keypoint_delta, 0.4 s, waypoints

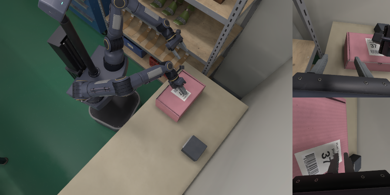R 213 1168 486, 57 66 -49, 50 -75 -43, 13. L 206 1094 738, 60 59 -54, -67 -1 -75, 70. Base. Camera 1329, -3 93 36, 100 3 0

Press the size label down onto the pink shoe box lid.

R484517513500501501500501501 L500500500 B500500500
